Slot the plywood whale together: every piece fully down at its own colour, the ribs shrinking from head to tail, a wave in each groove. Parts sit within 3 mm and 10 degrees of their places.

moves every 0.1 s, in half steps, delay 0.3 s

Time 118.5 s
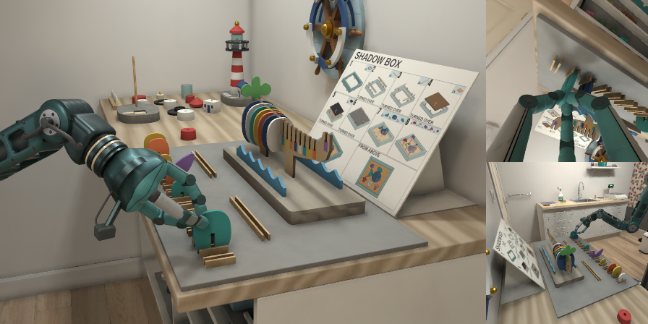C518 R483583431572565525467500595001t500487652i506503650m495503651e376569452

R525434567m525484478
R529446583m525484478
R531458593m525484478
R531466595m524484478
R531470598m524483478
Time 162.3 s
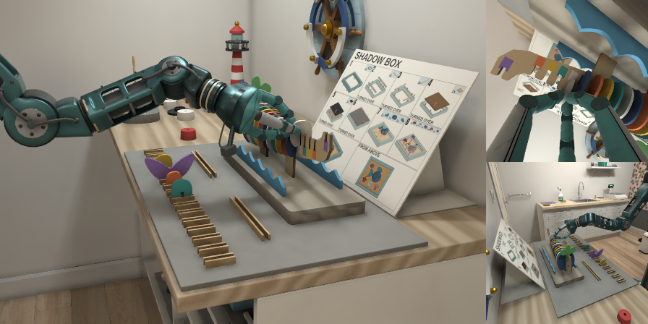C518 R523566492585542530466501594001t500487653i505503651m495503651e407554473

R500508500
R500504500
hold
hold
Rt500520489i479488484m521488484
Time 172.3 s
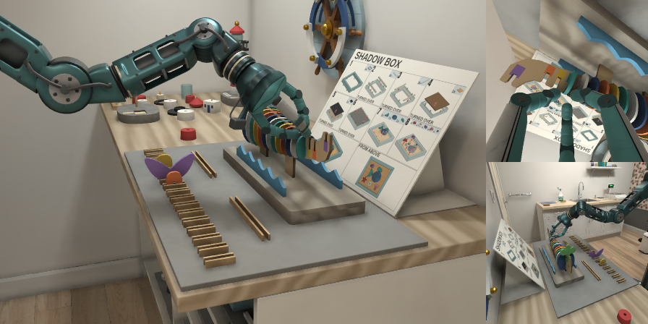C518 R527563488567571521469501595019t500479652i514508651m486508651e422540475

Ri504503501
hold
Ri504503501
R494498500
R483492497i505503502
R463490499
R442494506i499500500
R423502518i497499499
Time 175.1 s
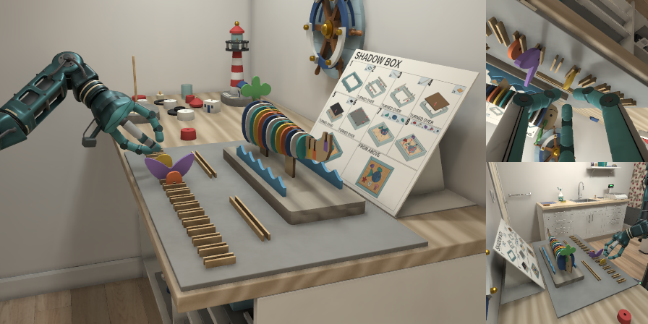C518 R449583527567571523467501595022t500481652i517510652m484509652e372567479

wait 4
R504510502
R507520502501498499500t500502500i498499500m501499500
R508524503t500504498i496498498m504497498
R507524502t500502500i499499500m501499500
R507520502t500503499i496498498m504498498
R504516502t500507498i491495496m509495496
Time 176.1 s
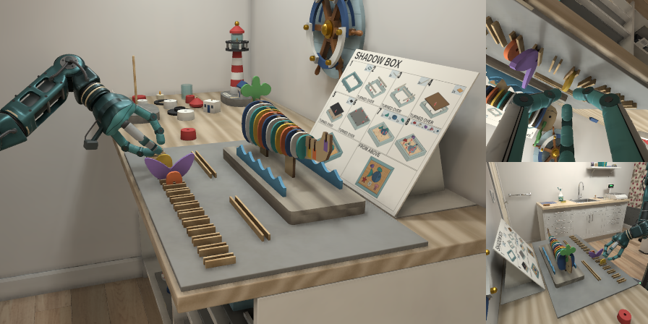C518 R450585527567571523467500594022t500481652i517510652m484509652e372567478

R503508503t500499501i500500501m499501501
hold
Rt500496501i505503503m494503503
Rt500502500i500500501m500500501
Rt500505500i496498500m504498500
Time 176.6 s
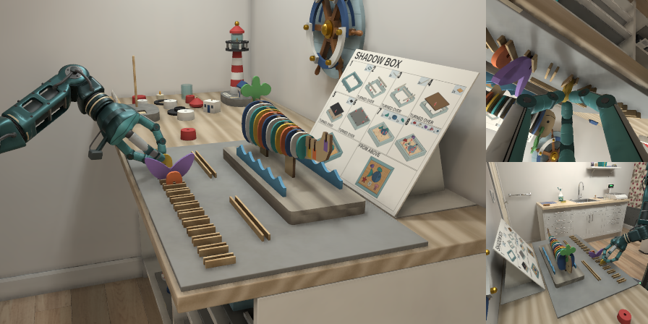C518 R452590528567570524466500594009t500486651i511506650m490506650e372567478

Rm505497500
Rt500505500i495497500m505497500
Rt500501499i499499499m501499499
Rt500510494i488493492m512493492
Rt500519488i478487483m523487482
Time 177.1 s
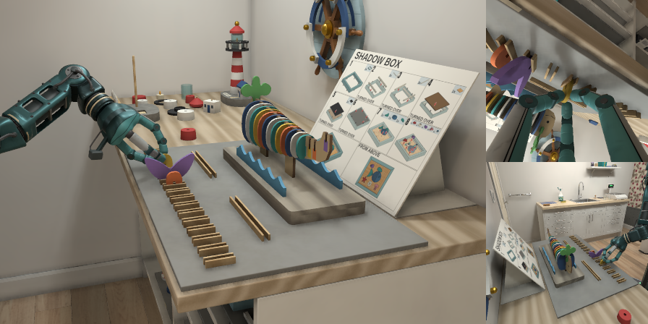C518 R452590528567570524466500594011t500487653i512507653m488507653e372567478

Rt500526484i473484478m528484477
Rt500527483i477487482m523486481
R501488499i479487483m522486483
R506474500t500526484i479487484m522486483
R517454495i479487484m521486483
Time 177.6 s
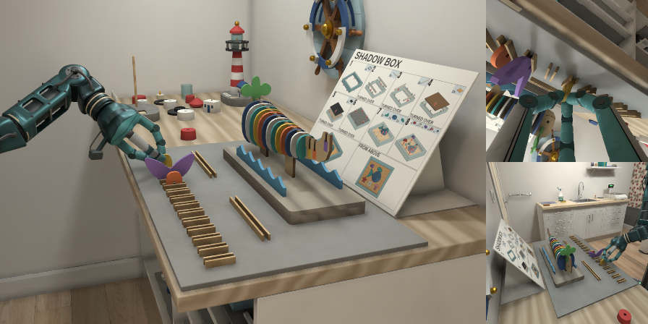C518 R452590528567570524466500594001t500487652i506503649m494504649e372567478

R531442487i480486484m521486483
R553442471i480486484m521486483
R569448456t500526483i480486483m521485483
R579454449i480486483m520485483
R582462447i481485484m520485483
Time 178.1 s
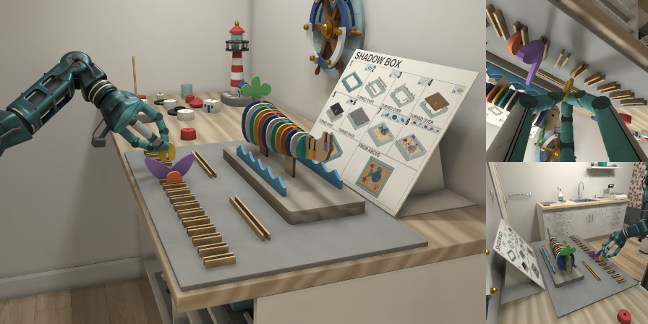C518 R455581527567570524466500594001t500487652i506503649m494504650e375566480

R583466445i481485484m520484483
R585468444i481485484m520484483
R583470442t500527483i481485484m519484483
R582472444i482484484m519484484
R582472444i482484484m519483483
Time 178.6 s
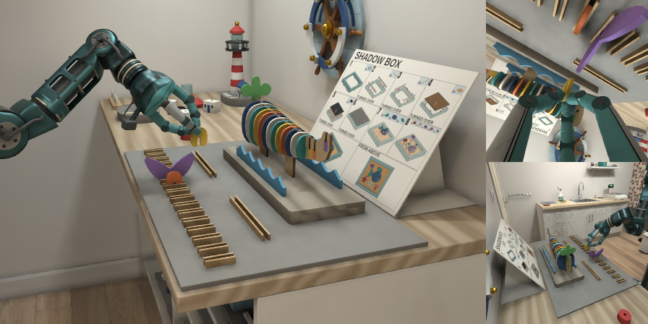C518 R476569513567571524466500594001t500487652i506503649m494504650e387562480

R583470442t500527482i482484484m519483483
R585470444i482484484m519483484
R585470447i483484485m518483484
R586472448i483484485m518483484
R586474451i483484485m518483484
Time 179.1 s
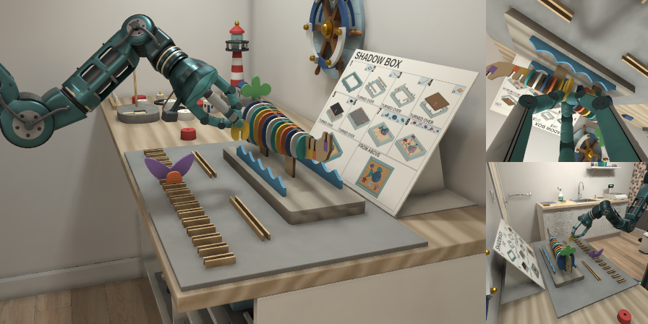C518 R498561498567571524466500594001t500487652i506503649m494504650e403556477

R580480462i483484485m518483484
R571488476i484484485m517483484
R553496491t500528482i484484486m517483485
R535500502i484484486m517483485
R517502506t500528481i484483486m517482485
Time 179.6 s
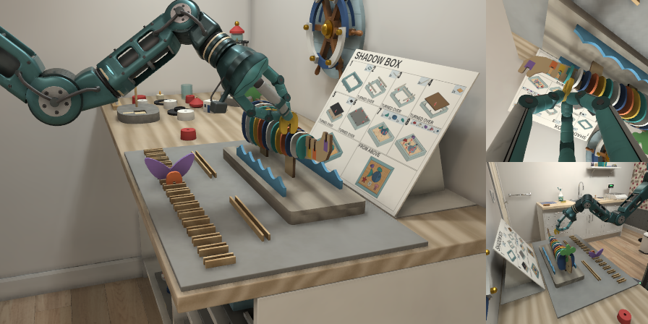C518 R521555484566571524466500594001t500487652i506503649m494504650e419544473

Ri485483486m516482485
Ri485483486m516482485
Ri485483486m516482485
Ri485483487m516482486
Ri486483487m515482486
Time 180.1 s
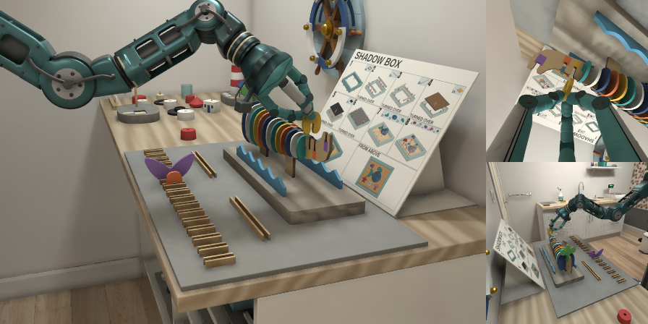C518 R529554484567571524466500594001t500487652i506503649m494504650e425538473

R500502500i486483487m515482486
R500506497501502501500i486483487m515482486
R500514497t500529480i486483487m515482486
R500522497i486483487m515482486
R500530500i487483487m514482486
R501532501i487483487m514482486
R501526501i487483488m514481487
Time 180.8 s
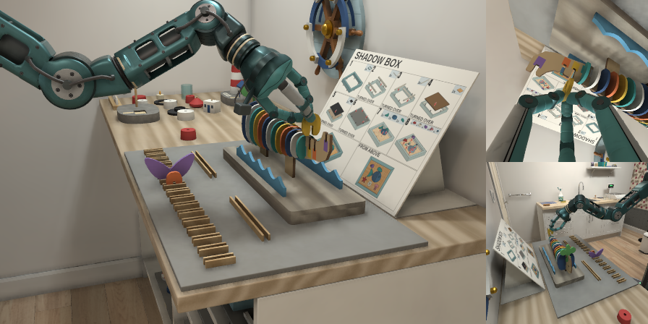C518 R529556483567571524467499594001t500487652i506503650m494504650e425538473

R500518500i487483488m514481487
R500510500i488482488m513481487
R500504500i488482488m513481487
Rt500529479i488482488m513481487
Ri488482488m513481487
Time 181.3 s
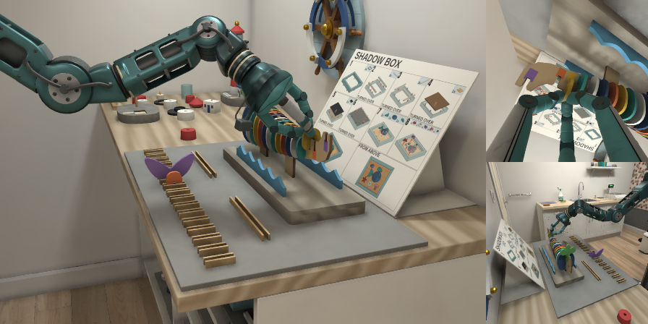C518 R530563484567571524467499594001t500487652i506503650m494504650e423540472

Ri489482488m512481487
Rt500516491i493492495m508492495
Rt500500501i499500500m501500500
Rt500499500i501500500m499500500
Rt500499500i501501500m499501500
Rt500499499i502501500m498501500
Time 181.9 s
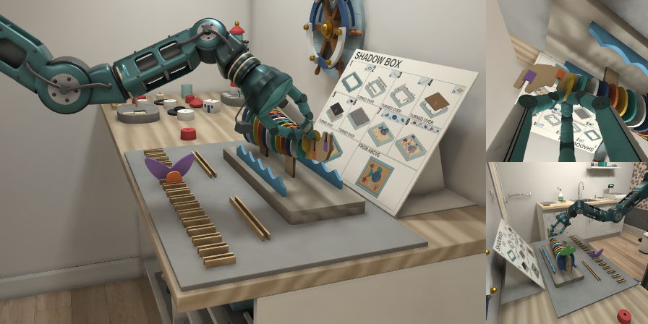C518 R530563484567571524467499594002t500487652i506503650m494504650e423540472

Rt500498499
Rt500496499i504502499m496502499
hold
Rt500498500i502501500m498501500
Rt500501501i503502502m497502502
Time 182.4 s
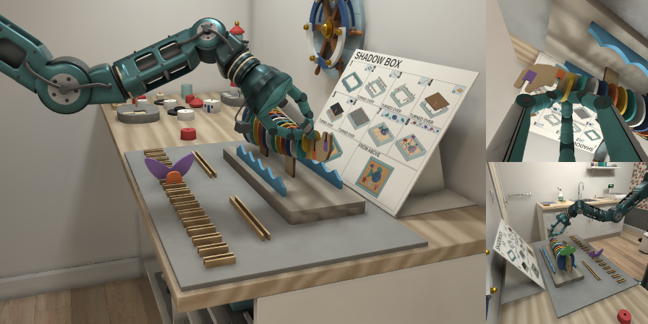C518 R530563484567571524467499594008t500484652i508505650m491505651e423540472

Rt500501501i504502502m496502502
Ri504502502
hold
hold
Ri502501501
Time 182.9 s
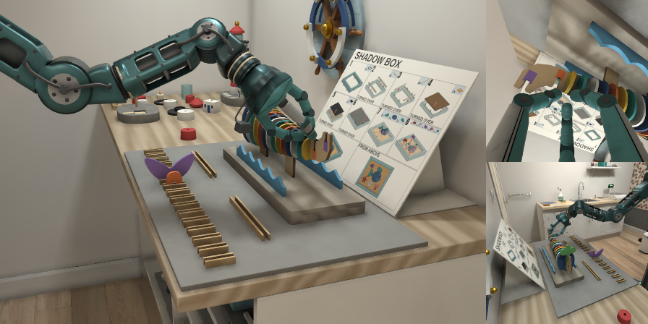C518 R530563483567571524467499594017t500481653i513508651m486508651e423540472

hold
R500502500i503502501
hold
hold
Ri503502501
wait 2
Ri503502502
hold
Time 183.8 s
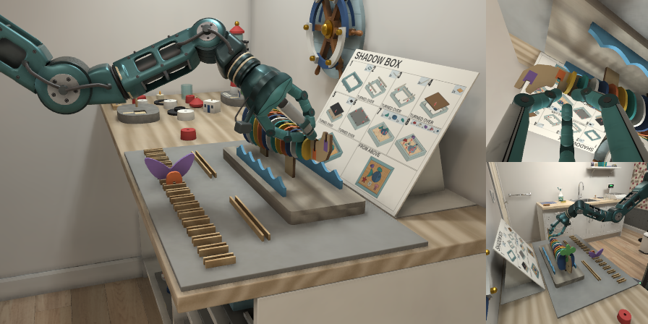C518 R529563483567571524467499594019t500482653i515509651m485509652e423540472

R499500501
R490496498
R476492495
R453492498i501501500
R432498501i499499500
R415512510i499499499m499501501
R406522518
R405530525t500499500
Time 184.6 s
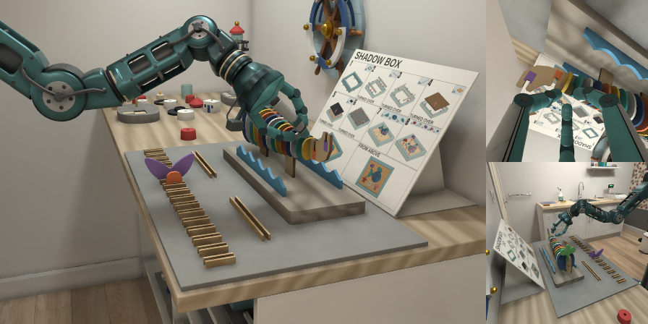C518 R524562483567571524467499594021t500481653i518510653m485509652e419544472

R406534526
R406536526
R407536528
R409534529
R409536529
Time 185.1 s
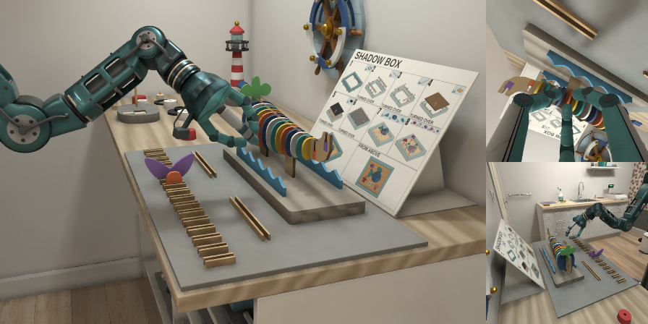C518 R500568488567571524467499595021t500481653i516509652m484509652e401558472

R407536528
R409534526
R419530525
R433528520
R453520515
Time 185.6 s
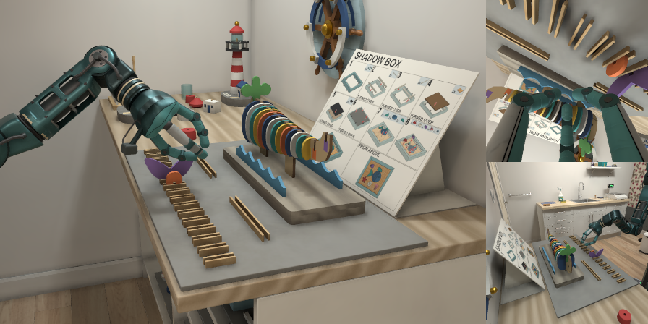C518 R475577496567570523467500595021t500481653i516509652m484509652e380567470

R470512509
R486506505
hold
hold
hold
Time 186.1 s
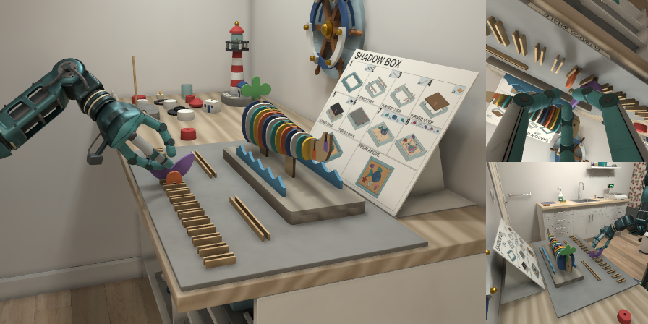C518 R459583501567570523467500595021t500481653i516509652m484509652e368570465

R504512502497500500500
R508522503t500502500i499499500m501499500
R510526504t500504498i496498498m504497498
R510524502t500502500i499499500m501499500
R507520502t500503499i497498499m504498498
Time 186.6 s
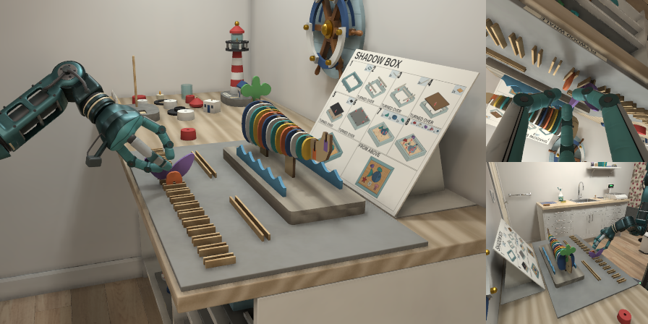C518 R459585501567571523467500595021t500481653i516509652m484509652e368570465

R504516502t500506498i494496497m507496497
Rt500499501i501501501m499501501
Rt500497501
R500502500t500501500i499500500m501499500
Rt500513494i485491491m516491491
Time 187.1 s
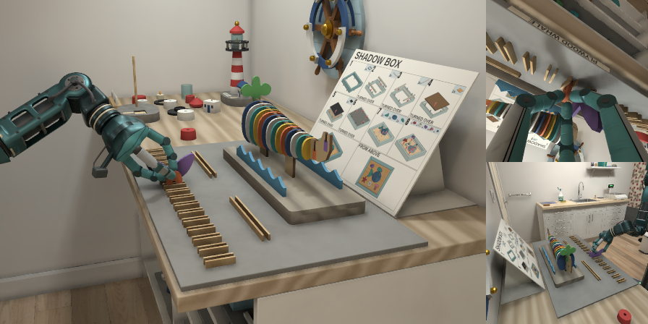C518 R461591502567571523467501595009t500486651i511506650m490506650e368570465

Rt500522488i474485482m526485481
Rt500501500i502501502m499500501
Rt500511494i496498498m506496496
Rt500520488i486491490m518490487
R500498500t500524485i479488484m523486481
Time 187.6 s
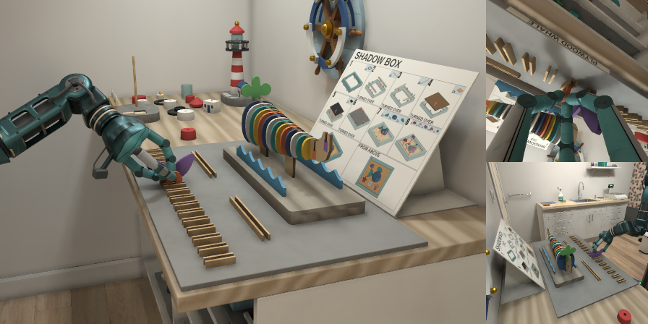C518 R461591502567571523467501594002t500486651i506503648m494504648e368570465

R503486500t500524485i480488485m523486482
R508472500i479488483
R527458493t500524486m522487482
R548448484
R570444475
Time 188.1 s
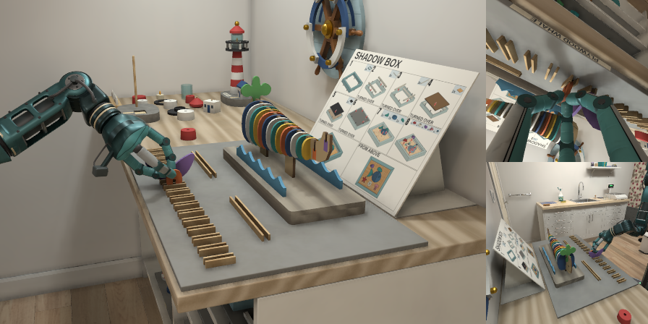C518 R461589502567571523467501594001t500487651i506503648m494503648e368570465

R587446466
R594450462
R596452461
R596454461
R594456460
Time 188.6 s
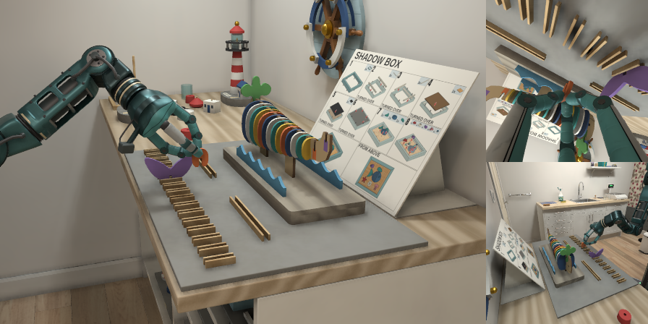C518 R478576496567571523467500594001t500487651i506503648m494503649e381567470

R596456461
R597456462
R598458464
R598460467
R591468476
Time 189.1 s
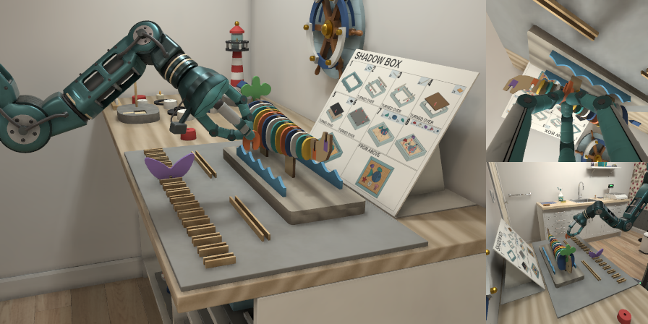C518 R504563485566571523467500594001t500487651i506503648m494503649e403557472

R579480487
R558492497
R537500504
R517502506
hold
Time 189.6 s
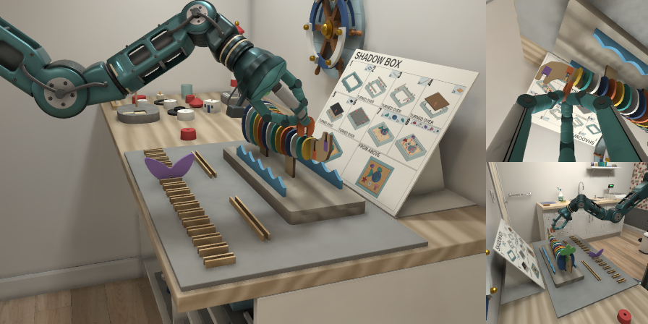C518 R528555478566571523467500594001t500487651i506503648m494503649e423541470

hold
hold
R499508501
R499516501499500499500
R500528500
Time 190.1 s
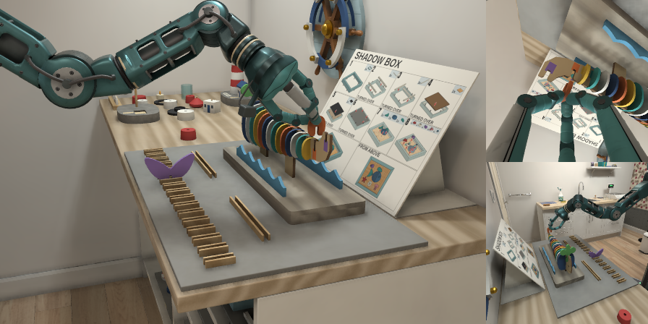C518 R531555479567571523467501594001t500487651i506503648m494503649e426537471

R501534499
R501530499500502500500
R500520500
R501510501
hold
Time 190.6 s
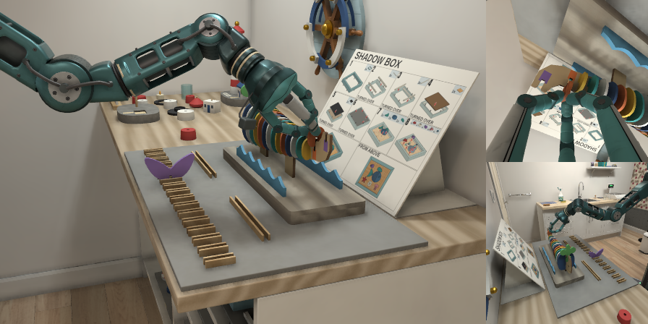C518 R531562479567571522467501595001t500487651i506503648m494503649e424539470

R500502500
hold
Rt500518490i484491488m517490487
Rt500506497i494497496m506496496
Rt500499500i501500500m499500500
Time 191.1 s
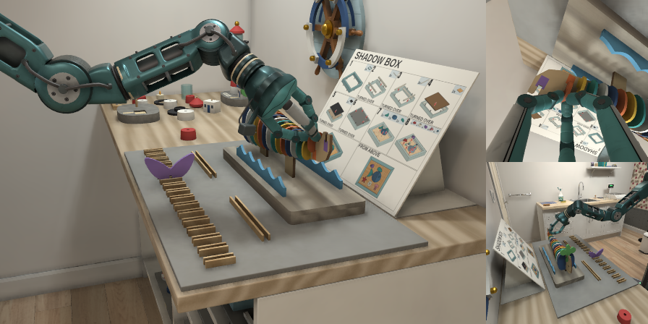C518 R531563479567571522468501595001t500487651i506503648m494503649e424539471

Rt500499500
Rt500499500i501501500m499501500
Rt500498500i502501500m498501500
Rt500495500i505503501m494503501
Rt500494500i508505502m491505502
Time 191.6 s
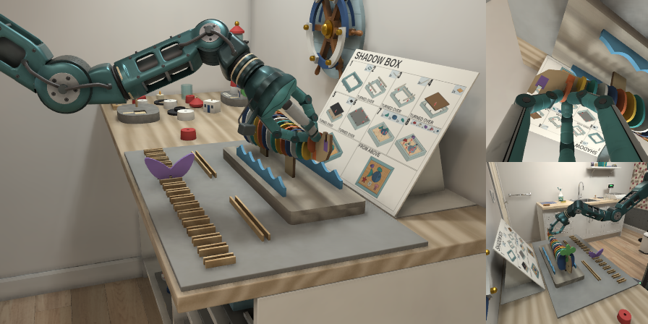C518 R531563479567571522468501595005t500484652i507504649m493504649e424539471

Rt500493501i508505503m492505503
Rt500494501
Rt500494502i505503502
Ri505503503
Rt500494502i506503503m499501500
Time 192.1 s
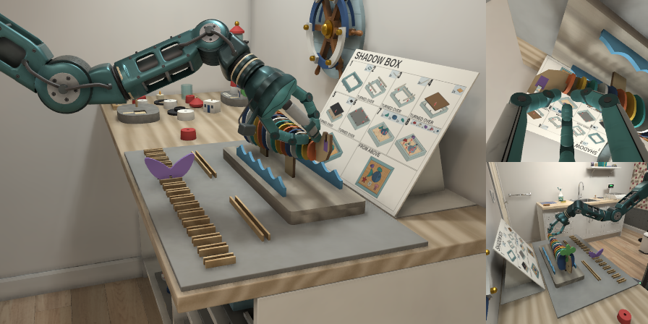C518 R531563479567571522468501595020t500480651i514508650m484509652e424539471

Rt500494503i506504503
Ri507504503
R500504500i507504503
R492498497i508504503
R479494495t500499501i503502502m502499500
R456490498t500503499i496498499m503498499
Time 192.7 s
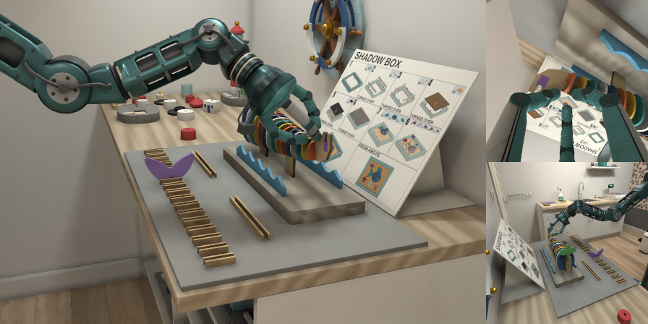C518 R531563479567571522468501595024t500479652i516509651m482510652e424539471

R431492506t500511495i486492493m510494495
R410500519501500499500t500517492i479488488m517490490
R399508530502498496500t500500501i499500500m499501501
R396514536t500500501i499499501m501500501
R397518537501500499500t500493504i509505505m491505505
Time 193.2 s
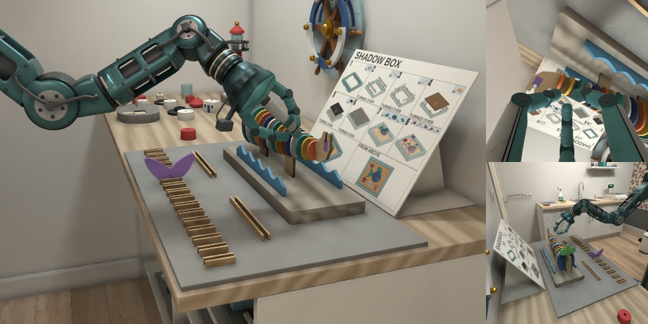C518 R520561479567571522468501595013t500483650i512507650m488507649e418546470

R399518539503500497500i507504503
R400520540
R400520540502498496500
R399520542
R397520540503500497500
